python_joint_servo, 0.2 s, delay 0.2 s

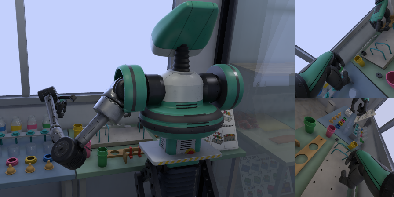R joints 81 15 -88 77 94 -54 -30, 482 105 127, 1 -5 -100, 6 100 -5, 9, tips 18 30 106, 17 65 108, 6 43 74, -10 41 66, -21 39 60. L joints -18 40 41 119 75 -66 -26, 415 421 195, 29 -10 -95, -90 31 -31, 6, tips 18 -32 106, 18 -63 108, 7 -43 74, -10 -40 66, -21 -39 60. Torso joints 291. Base. Camera -945 484 724, 89 -33 -31, -32 -94 6
right.servo_j([1.421, 0.260, -1.543, 1.352, 1.638, -0.951, -0.519])
right.gripper.move(0.009)
right.move_thumb(0.018, 0.030, 0.106)
right.move_index(0.017, 0.065, 0.108)
right.move_middle(0.006, 0.043, 0.074)
right.move_ring(-0.010, 0.041, 0.066)
right.move_little(-0.021, 0.039, 0.060)
left.servo_j([-0.314, 0.706, 0.720, 2.085, 1.313, -1.157, -0.455])
left.gripper.move(0.006)
left.move_thumb(0.018, -0.032, 0.106)
left.move_index(0.018, -0.063, 0.108)
left.move_middle(0.007, -0.043, 0.074)
left.move_ring(-0.010, -0.040, 0.066)
left.move_little(-0.021, -0.039, 0.060)
torso.move(0.291)
base.move(0.000, 0.000, 0.000)

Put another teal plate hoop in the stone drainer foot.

right.servo_j([1.422, 0.526, -1.518, 1.479, 1.728, -1.031, -0.682])
right.move_thumb(0.017, 0.029, 0.106)
left.servo_j([-0.313, 0.708, 0.721, 2.087, 1.313, -1.160, -0.451])
left.move_thumb(0.018, -0.031, 0.106)
left.move_index(0.018, -0.062, 0.108)
left.move_middle(0.007, -0.044, 0.074)
torso.move(0.289)
